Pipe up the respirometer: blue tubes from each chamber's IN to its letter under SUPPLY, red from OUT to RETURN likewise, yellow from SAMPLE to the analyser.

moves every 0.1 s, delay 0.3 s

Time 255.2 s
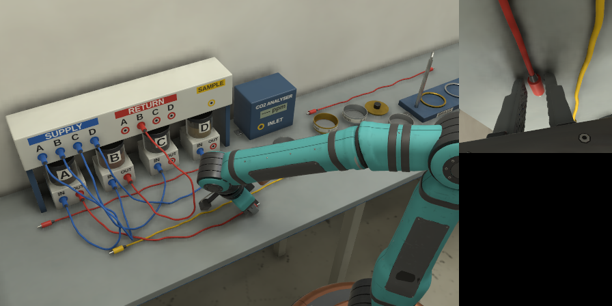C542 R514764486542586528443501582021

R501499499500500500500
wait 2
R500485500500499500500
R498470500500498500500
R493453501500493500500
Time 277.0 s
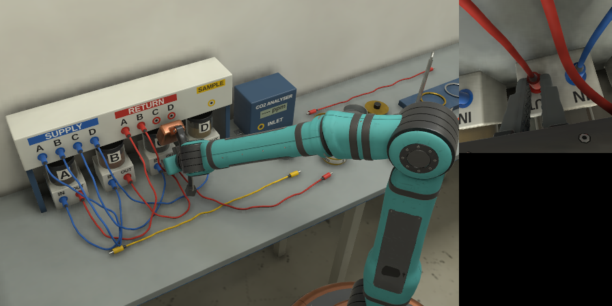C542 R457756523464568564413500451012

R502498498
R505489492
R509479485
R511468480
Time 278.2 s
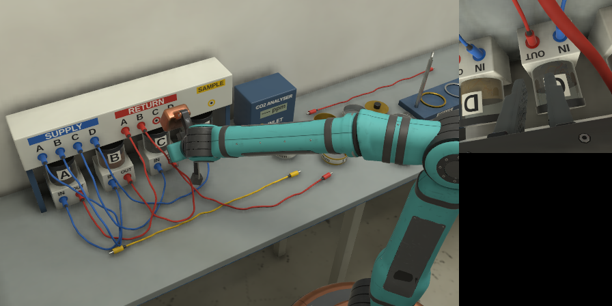C542 R462733513464568564413500451020

R540478497497515499500
R552500498496520498500
R558511499496522498500
R560517500496523498500
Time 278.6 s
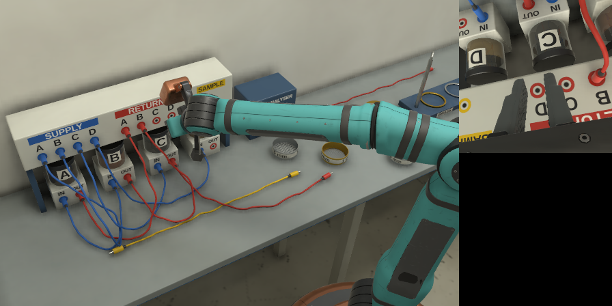C542 R465712512467569565411500454020

R560518500496524499500
R560519499495524499500
R560519499495524500500
R561519499495523500500
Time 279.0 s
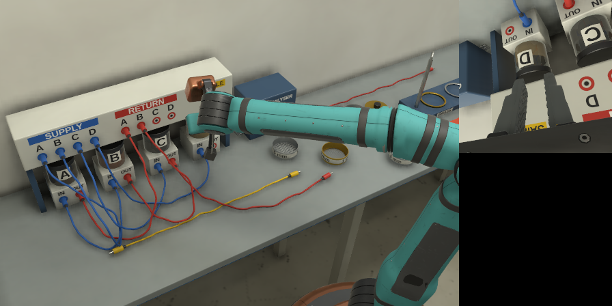C542 R483713512484572567403500477020

R561518499495523500500
R561518498495524500500
R560519498495524500500
R559520498496524500500
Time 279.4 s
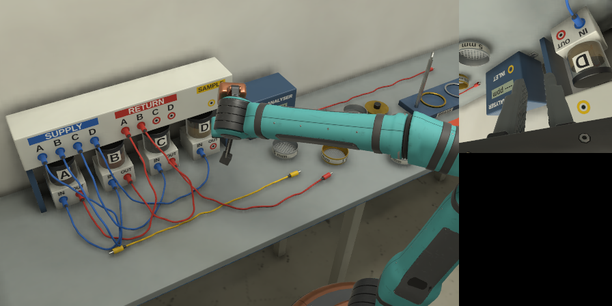C542 R503720512502576565400499504020

R559521498496524501500
R558523498496524501500
R557525498496524502500
R555527498496523502500
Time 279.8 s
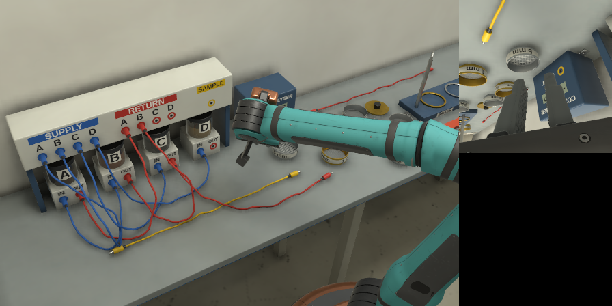C542 R523726512518580558405500531020

R553529498496523502500
R551531498496523502500
R547532498497522503500
R538528498498518502500
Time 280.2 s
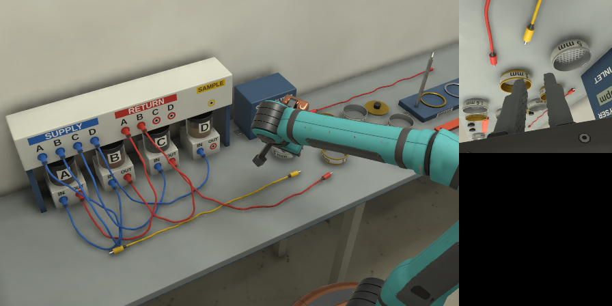C542 R542734512530583547417499555020

R529522498498514502500
R517513499
hold
hold
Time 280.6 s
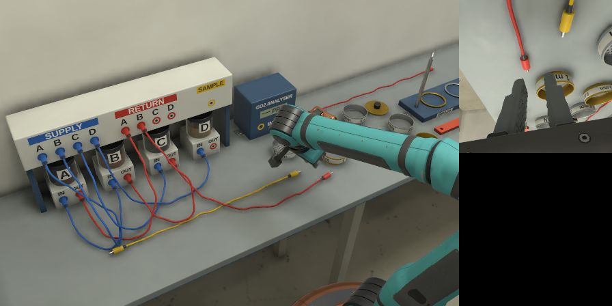C542 R558745512538586535433500574020

hold
hold
R500499499
hold
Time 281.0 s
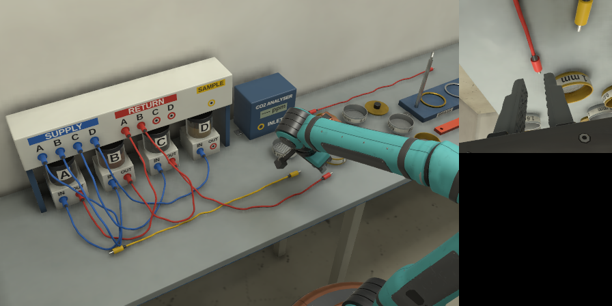C542 R563749512540587531438500579020

R499500499
hold
hold
R500499499
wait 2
R507510504
R514520509500501500500
R518527513
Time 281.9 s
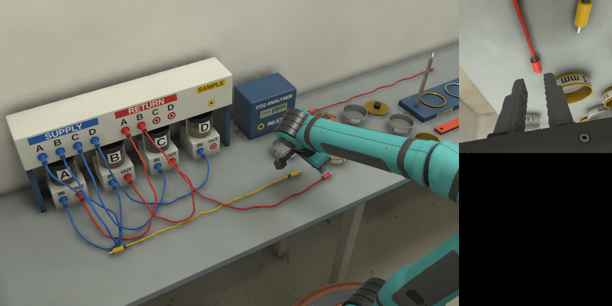C542 R562749512540587531438500579020

R518527512
R514523509
R510519506
R506515504
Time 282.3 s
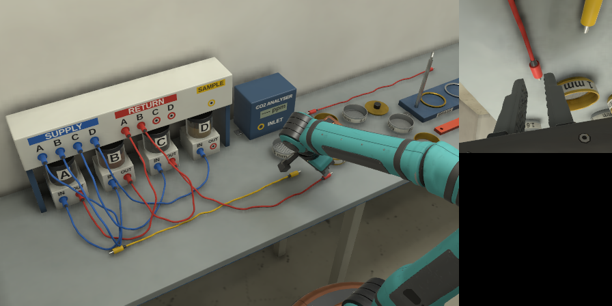C542 R566755515540587530439500579020

R504512503
R503508501
hold
hold
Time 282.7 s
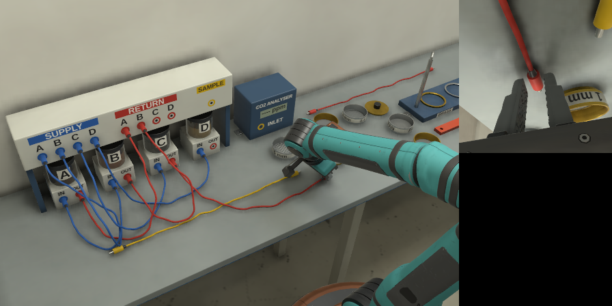C542 R570762517540587530439500579020

R501499499500500500480
hold
hold
R500499499
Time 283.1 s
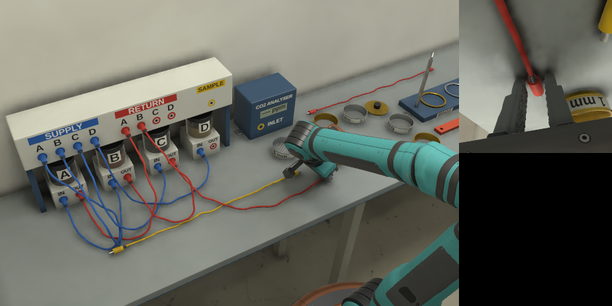C542 R570764518540587530439500579020

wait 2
R499486499501499500500
R496471499501498500500
R489455498500494500500
R480447498500489500500
R468444497500484500500
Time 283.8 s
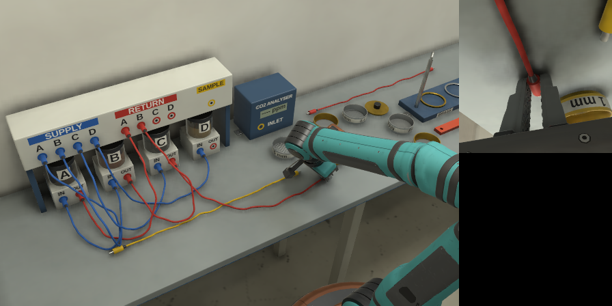C542 R570763518540587530439500579012

R458445496500480501500
R450449495500477501500
R445454494500476500500
R440460494500475500500
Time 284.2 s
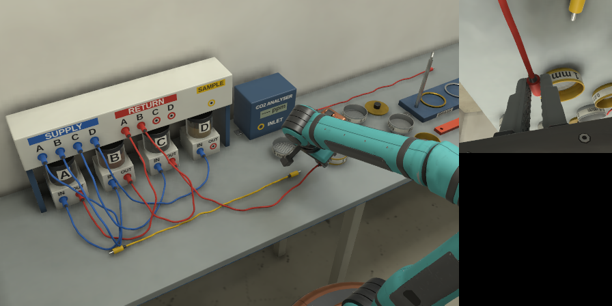C542 R564747517536586535431500572012

R437465494500475500500
R434471493500475501500
R431476492500476501500
R429481492499476501500
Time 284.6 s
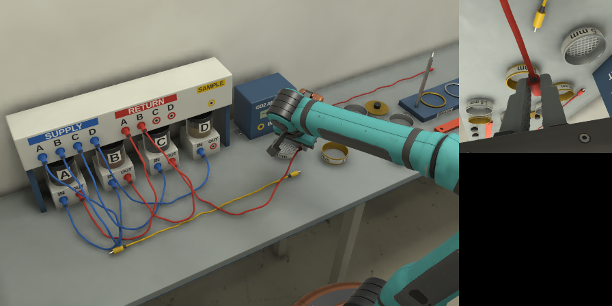C542 R546731515526586544414500551012

R428484492499476501500
R427486492500476501500
R427487492500477501500
R427487491500477501500
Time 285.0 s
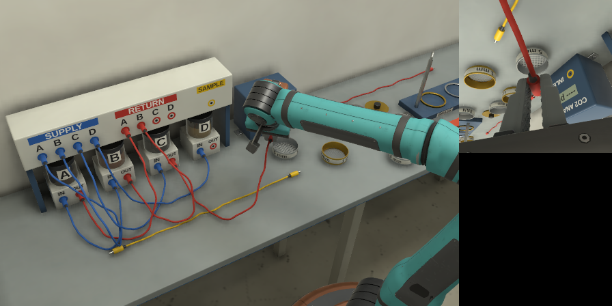C542 R523722513513586549403500524012

R427487491500477501500
R427486491500476501500
R428486491500476501500
R429485492500476501500
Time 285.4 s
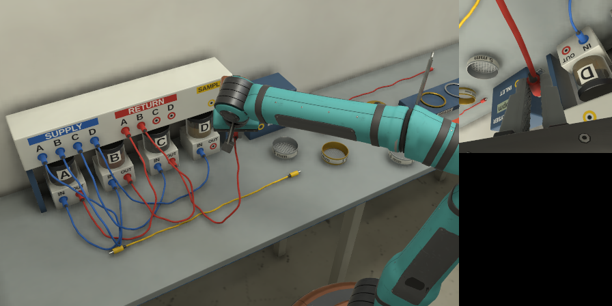C542 R499717510499587550400500497012

R432485493500478501500
R441490499500482501500
R453497507500486501500
R466507516500491501500
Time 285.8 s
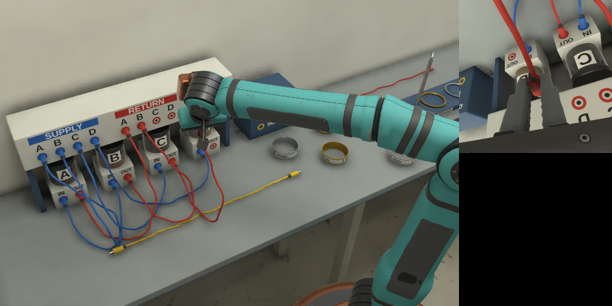C542 R474712506485587548405500470012

R477513521
R485514520
R490512517
R495506511500500500500
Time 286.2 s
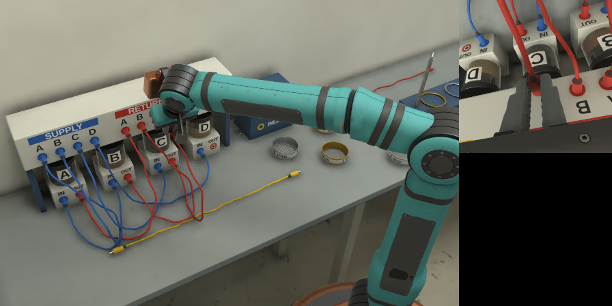C542 R457711508477587544412500453012

hold
hold
hold
hold
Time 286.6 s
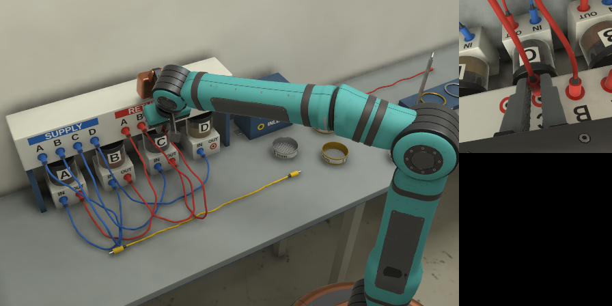C542 R452715514476587544412500452012

hold
hold
R502498499
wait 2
R501499502
R500499505500499500500
R498499508
R497499509
R497498509
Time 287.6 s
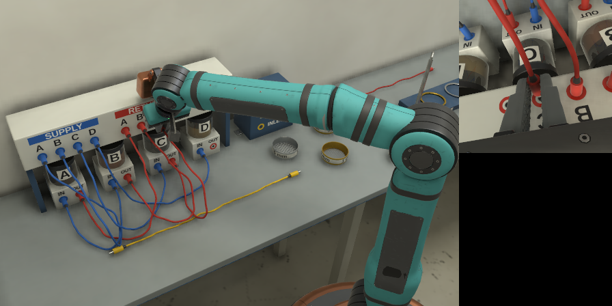C542 R452715515476587544412500452012

R497498508
hold
R499499505
hold
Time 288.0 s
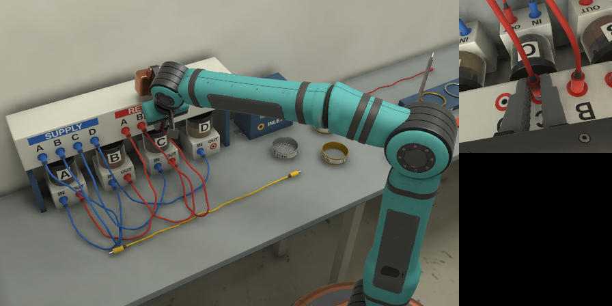C542 R450715517476587543413500451012

hold
R499499506
R498499509502500501500
R497500512
R497500514503501502500
